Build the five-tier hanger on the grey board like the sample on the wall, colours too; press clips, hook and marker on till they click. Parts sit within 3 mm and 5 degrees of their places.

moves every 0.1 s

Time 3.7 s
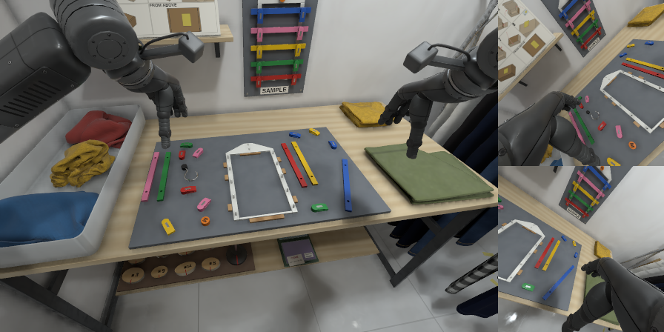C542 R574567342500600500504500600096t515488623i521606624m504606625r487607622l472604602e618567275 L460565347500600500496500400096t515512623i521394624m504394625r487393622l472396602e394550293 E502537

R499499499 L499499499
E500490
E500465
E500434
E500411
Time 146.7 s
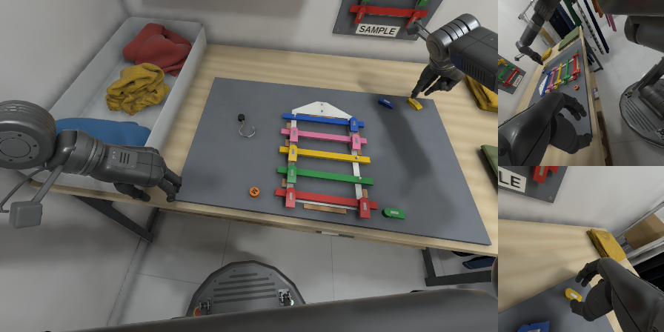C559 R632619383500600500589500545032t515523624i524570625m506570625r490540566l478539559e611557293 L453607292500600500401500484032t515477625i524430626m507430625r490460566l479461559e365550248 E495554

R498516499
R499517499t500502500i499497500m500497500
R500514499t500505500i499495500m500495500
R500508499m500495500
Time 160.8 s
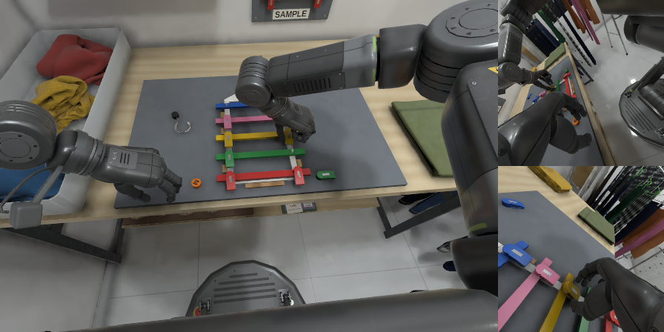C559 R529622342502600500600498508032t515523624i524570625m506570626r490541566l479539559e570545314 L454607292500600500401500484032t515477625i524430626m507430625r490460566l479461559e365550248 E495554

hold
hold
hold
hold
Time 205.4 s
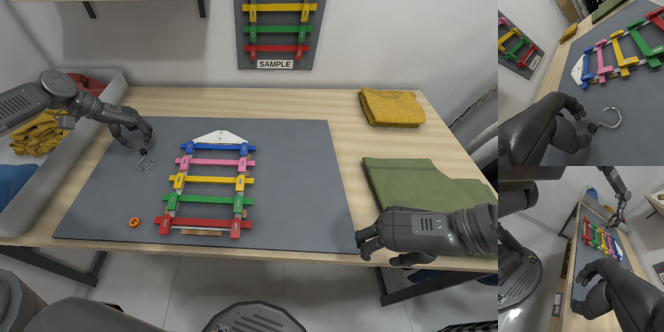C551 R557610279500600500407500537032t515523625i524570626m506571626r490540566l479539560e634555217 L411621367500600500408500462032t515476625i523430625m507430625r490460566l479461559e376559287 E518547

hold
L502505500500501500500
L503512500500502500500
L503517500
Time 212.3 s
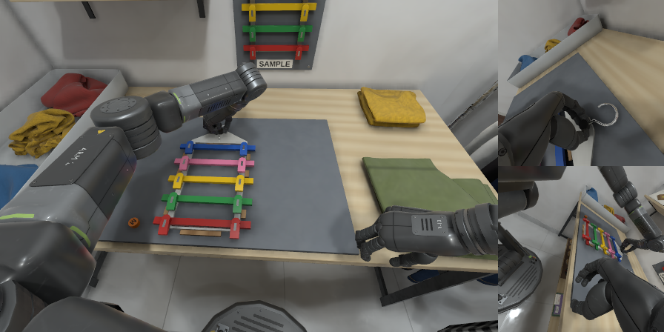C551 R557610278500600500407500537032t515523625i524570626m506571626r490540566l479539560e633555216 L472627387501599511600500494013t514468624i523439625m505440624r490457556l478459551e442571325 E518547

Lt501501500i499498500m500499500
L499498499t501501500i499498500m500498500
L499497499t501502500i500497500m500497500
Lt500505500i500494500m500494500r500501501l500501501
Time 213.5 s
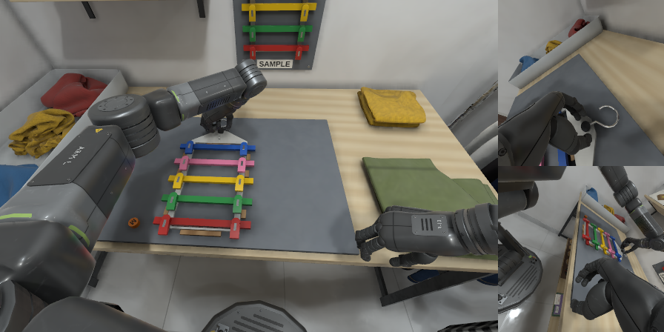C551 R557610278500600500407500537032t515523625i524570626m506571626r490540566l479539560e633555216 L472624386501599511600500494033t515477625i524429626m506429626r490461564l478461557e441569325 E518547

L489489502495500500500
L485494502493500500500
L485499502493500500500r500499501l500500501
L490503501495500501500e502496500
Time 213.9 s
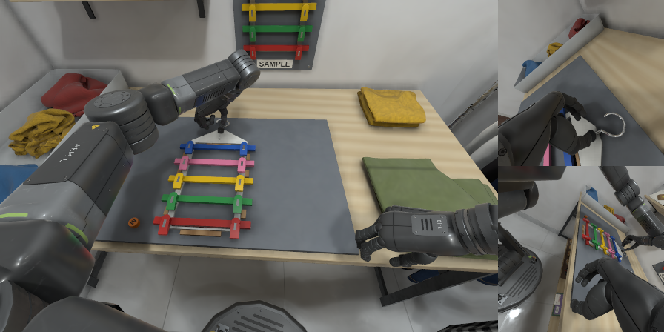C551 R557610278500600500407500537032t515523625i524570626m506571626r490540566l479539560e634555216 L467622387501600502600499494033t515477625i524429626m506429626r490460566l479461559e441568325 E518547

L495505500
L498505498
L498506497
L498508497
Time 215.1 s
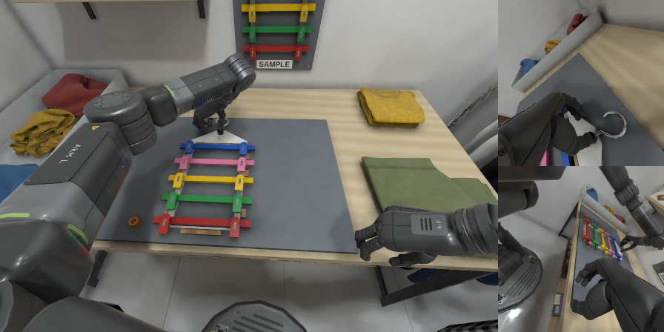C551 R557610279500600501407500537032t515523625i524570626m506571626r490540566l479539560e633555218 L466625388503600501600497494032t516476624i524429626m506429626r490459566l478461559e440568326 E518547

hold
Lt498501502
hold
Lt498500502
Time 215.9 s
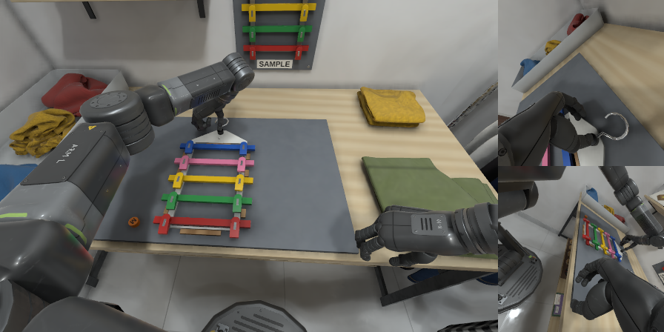C551 R557610279500600500407500537032t515523625i524570626m506571626r490540566l479539560e633555217 L465624387502600501600498494034t516478626i524429626m506429626r490459566l478461559e439568326 E518547

L495486491500507502500t496498499
L491483482500515501500t500499499
L486485472500523501500t501500499e451483492
L481488466500530501500e442481486
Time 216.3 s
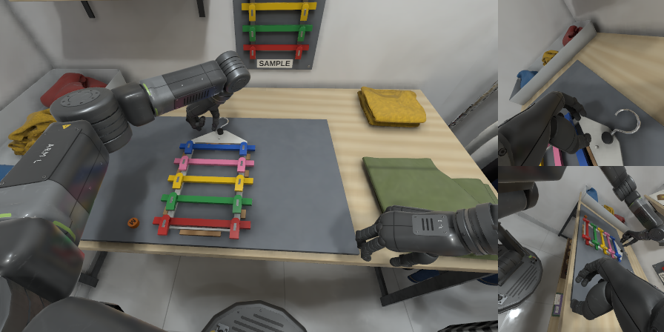C551 R557610278500600500407500537032t515523625i524570626m506571626r490540566l479539560e633555216 L462619380500600501597500475032t514476625i524429626m506429626r490459566l478461559e426564323 E518547

L478493460499535500500e436485478
L477497454499540500500e432492469
L475500449499545500500e428494458
L474500446499548500500e427495446
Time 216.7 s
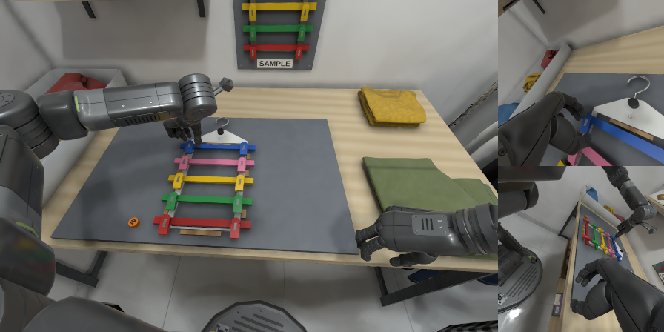C551 R557610278500600500407500537032t515523625i524570626m506571626r490540566l479539560e634555216 L452617363500600500570500428032t515477624i524429626m506429626r490459566l478461559e399560311 E518547

L474499446499547500500e432496437
L476499449500543500500
L480499458500536500500
L485499468500529500500
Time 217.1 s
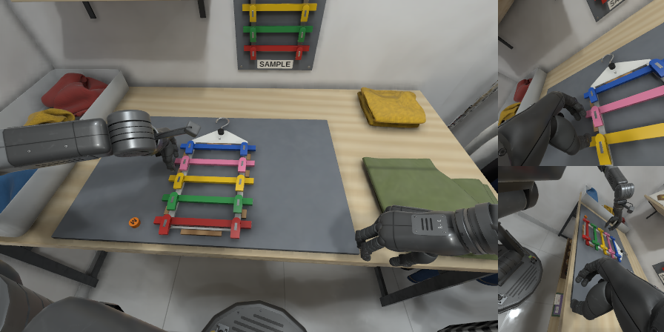C551 R557610279500600500407500537032t515523625i524570626m506571626r490540566l479539560e634555217 L443617344500600501517501401032t515477624i524429626m506429626r490459566l478461559e376558287 E518547

L488500476499523500500
L489500478499521499500
L486500473499524500500
L482500466499530500500
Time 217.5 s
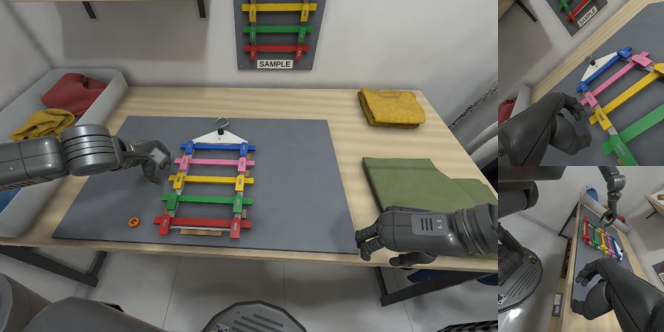C551 R557610279500600500407500537032t515523625i524570626m506571626r490540566l479539560e634555217 L439617335500600500489500401032t515477624i524429626m506429626r490459566l478461559e367555268 E518547

L481500462500534500500
L482499463500533499500
L483499465500532499500e500468454
L484499469500529500500e504465467
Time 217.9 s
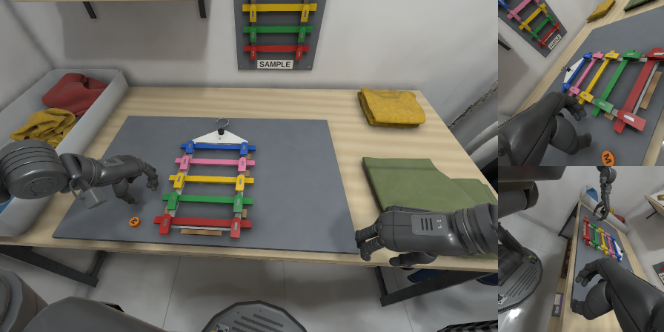C551 R557610279500600501407500537032t515523625i524570626m506571626r490540566l479539560e634555217 L431618318500600500442500418032t515477624i524429626m506429626r490459566l478461559e365547245 E518547

L484500472500527501500e505473474
L487502477500524500500
L491508482500519499500
L495510489500512499500
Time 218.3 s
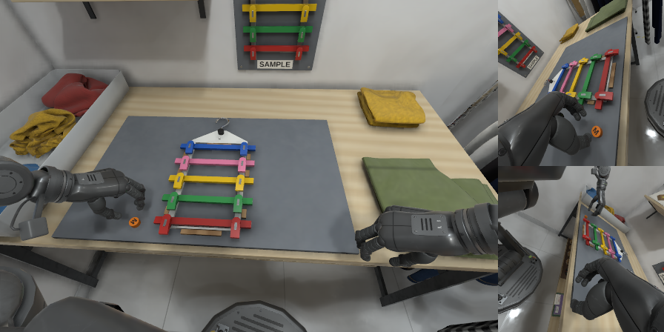C551 R557610279500600500407500537032t515523625i524570626m506571626r490540566l479539560e634555217 L425619308500600501419501441032t515477624i524429626m506429626r490459566l478461559e366540236 E518547

L498508495
L500504499499502501500
hold
hold
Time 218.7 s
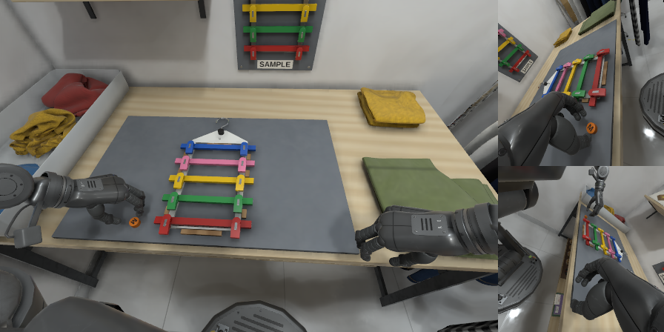C551 R557610279500600501407500537032t515523625i524570626m506571626r490540566l479539560e634555217 L424621307500600500416500445032t515477624i524429626m506429626r490459566l478461559e366541236 E518547

hold
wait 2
L502500501
hold
hold
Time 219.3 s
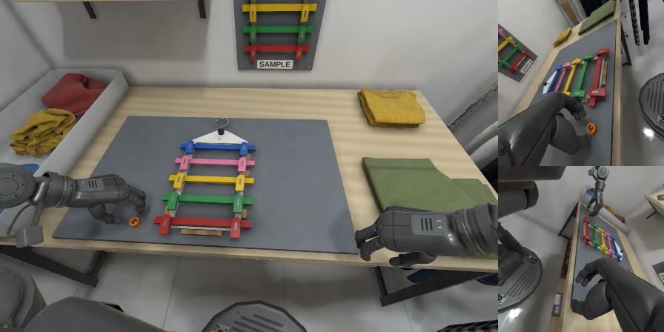C551 R557610279500600501407500537032t515523625i524570626m506571626r490540566l479539560e634555217 L425621307500600500416500445032t515477624i524429626m506429626r490459566l478461559e366541237 E518547

L501499501
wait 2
L501506501
L500512501
L500517501500499500500
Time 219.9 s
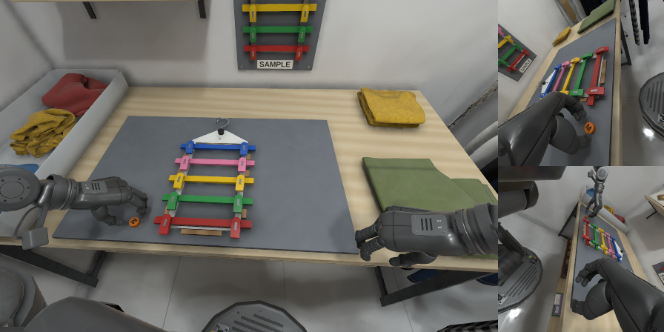C551 R557610279500600501407500537032t515523625i524570626m506571626r490540566l479539560e634555217 L424624307500600500416500445032t515477624i524429626m506429626r490459566l478461559e366541238 E518547

L500517501t500497500i500504500m500504500
L501514500t500495500i500506500m500506500
L501509501i500506500m500506500
L501504501t500496500i500507500m500506500
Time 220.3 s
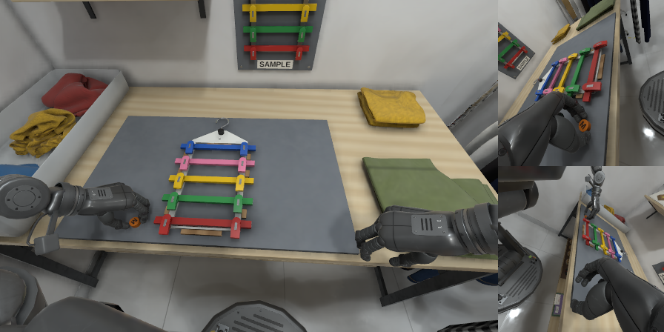C551 R557610279500600501407500537032t515523625i524570626m506571626r490540566l479539560e634555217 L425630307500600500417500444022t515472624i524435626m506435626r490459566l478461559e365542242 E518547

Lt500496500i500506500m500506500
L500500500t500496500i500507499m500506499
Lt500501500i500508499m500501499
Lt501493498i499504498m500504498r500500499
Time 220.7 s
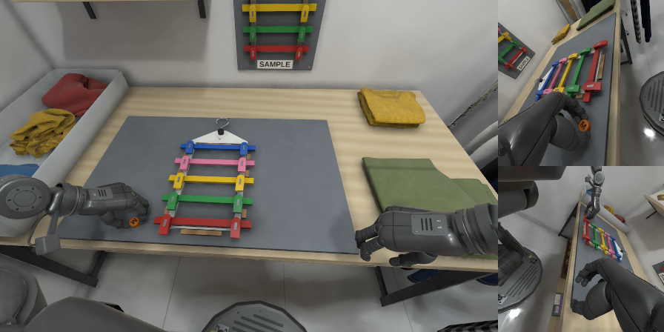C551 R557610279500600501407500537032t515523625i524570626m506571626r490540566l479539560e634555217 L425630307500600500417500444019t515473625i525439626m507438626r490459566l478461559e365542242 E518547

Lt502486496i498506498m499506497r500500497l501500498
L500495500t502480494i498508497m499508497
L501489501r500500497l501499497
L504481506500496500500i498510497m500508497r500500497
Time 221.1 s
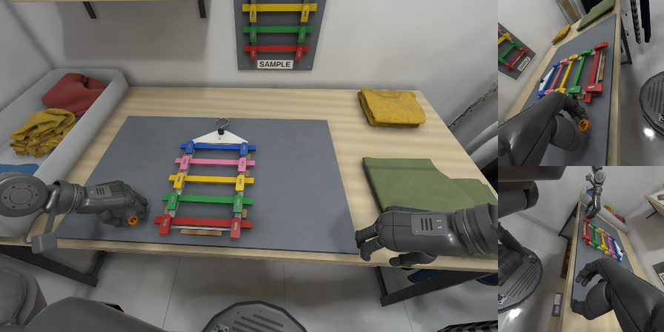C551 R557610279500600500407500537032t515523625i524570626m506571626r490540566l479539560e634555217 L425628307500600500417500444016t515470624i524439626m506439625r490460563l479461557e365541241 E518547

L508476512500491500500l501500498
L513479519500484500500r500500497l500500498e500499508
L517485525500479500500e499507518
L520491530500476500500r500500497l500500498e497521526
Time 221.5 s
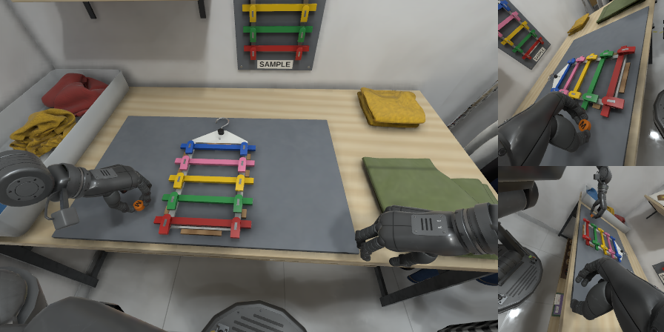C551 R557610279500600501407500537032t515523625i524570626m506571626r490540566l479539560e634555217 L430620315500600500432500426016t515470624i524439626m506439625r490460560l479460554e365541244 E518547

L522495533500473500500e498531535
L522498535500472500500r500499497l500499498e501531544
L523499537500470500500e506526554
L523498537501469500500
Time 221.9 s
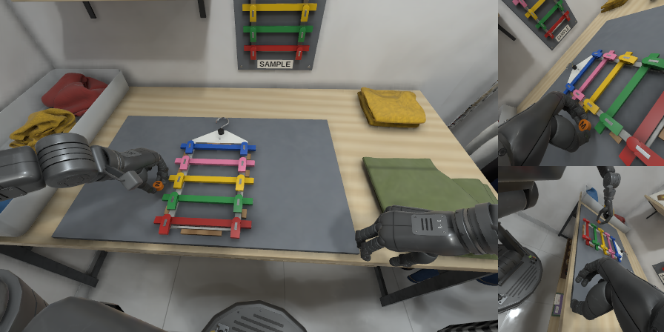C551 R557610279500600501407500537032t515523625i524570626m506571626r490540566l479539560e634555217 L438619327500600499460499408016t515470624i524439626m506439625r490459557l478459552e366552261 E518547

L522498533501472500500r500499499l500499499
L519499528501476500500
L516500524500480500500
L517499525500479500500r499499499
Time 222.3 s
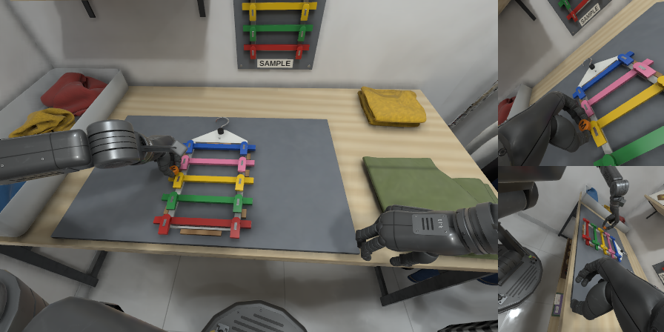C551 R557609279500600500407500537032t515523625i524570626m506571626r490540566l479539560e634555216 L446618340500600500498500400016t515470624i524439626m506439625r490458556l478458551e372558281 E518547

L522499533500472500500e536509556
L529500544500463500500
L535500554500456500500
L538500558500452500500
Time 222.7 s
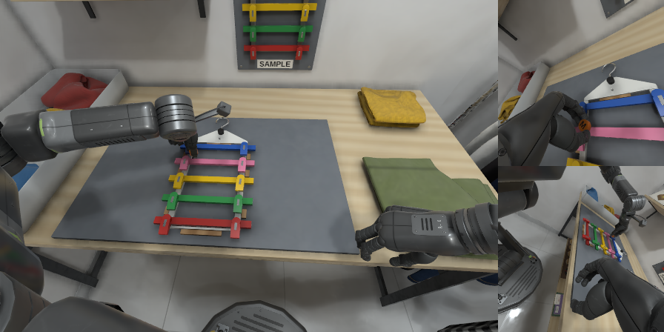C551 R557610279500600500407500537032t515523625i524570626m506571626r490540566l479539560e634555217 L458619359501600500549499413016t515470624i524439626m506439625r490458556l478458551e392563306 E518547

L537499556500453501500e584510553
L534499550500457501500e582506540
L526501538501467501500
L517504525501478500500
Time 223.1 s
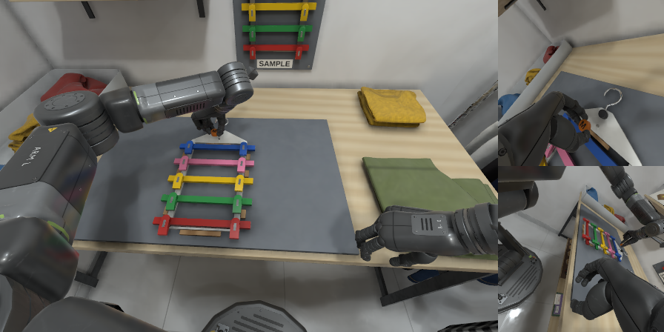C551 R557610278500600500407500537032t515523625i524570626m506571626r490540566l479539560e633555216 L470619377499600500586500450016t515470624i524439626m506439625r490458556l478458551e423566322 E518547

L507506513500488500500
L502507505500495499500
L499506501
L499503500501500500500
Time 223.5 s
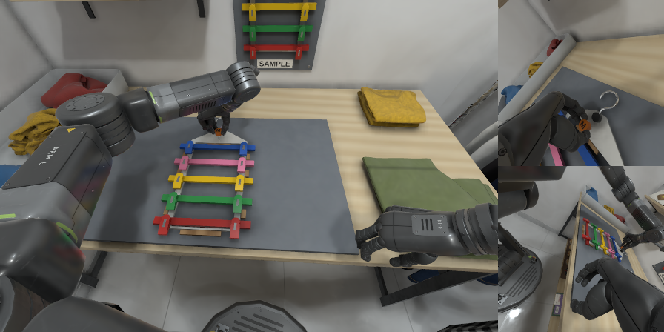C551 R557610278500600500407500537032t515523625i524570626m506571626r490540566l479539560e634555216 L472622380500600500590500456016t515470624i524439626m506439625r490458556l478458551e430568324 E518547

hold
hold
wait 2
L499499499
L498498498
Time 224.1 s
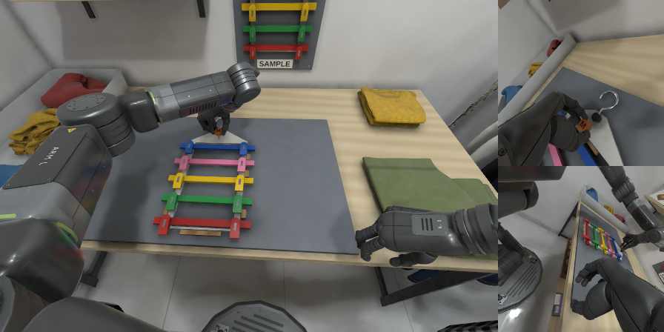C551 R557610278500600500407500537032t515523625i524570626m506571626r490540566l479539560e634555216 L471622380500600500590500456016t515470624i524439626m506439625r490458556l478458551e430568324 E518547

hold
Lt500483495m500507498r500499500
L499499499
hold
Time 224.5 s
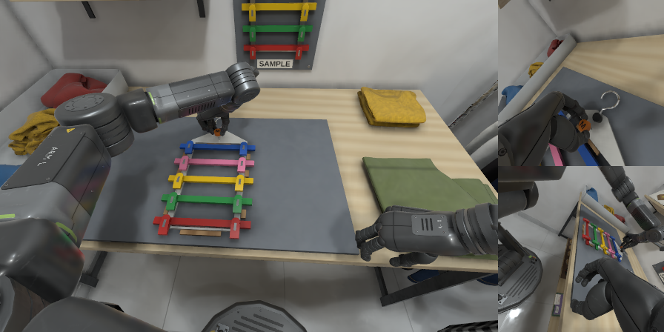C551 R557610278500600500407500537032t515523625i524570626m506571626r490540566l479539560e634555216 L471622379500600500590500456016t513470624i524439626m506439626r490457556l478458551e429568324 E518547

hold
L500500499
L500502498
L501504498t503483495m499509496
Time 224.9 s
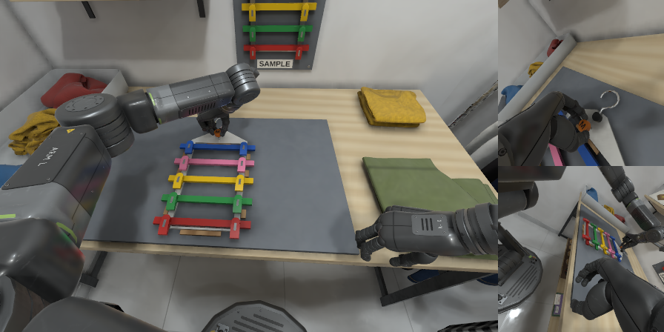C551 R557610278500600500407500537032t515523625i524570626m506571626r490540566l479539560e634555216 L471622379500600500590500456016t513470624i524439626m506439626r490457556l478458551e429568324 E518547

L500505498
L500506499
L499507499
L499507499
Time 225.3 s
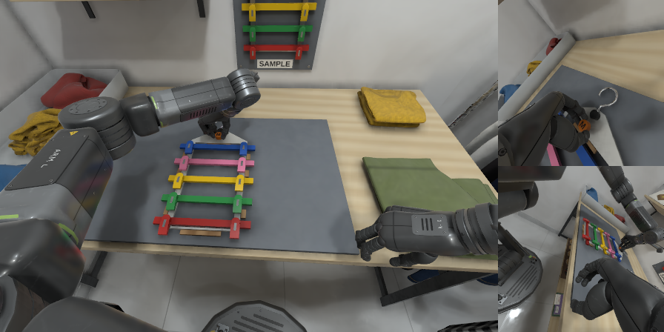C551 R557610278500600500407500537032t515523625i524570626m506571626r490540566l479539560e634555216 L471625379500600500590500456016t514470624i524439626m506439626r490457556l478458551e429570323 E518547

L499505499
L500503499
hold
hold
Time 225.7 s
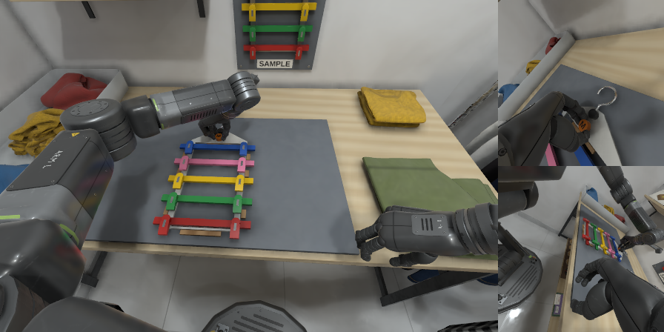C551 R557610278500600500407500537032t515523625i524570626m506571626r490540566l479539560e634555216 L471627379500600500590500456016t514470624i524439626m506439626r490457556l478458551e430571323 E518547

L499499499
hold
Lt502488497i499507498m500505498
L499500499t500496499i500502499m500502499
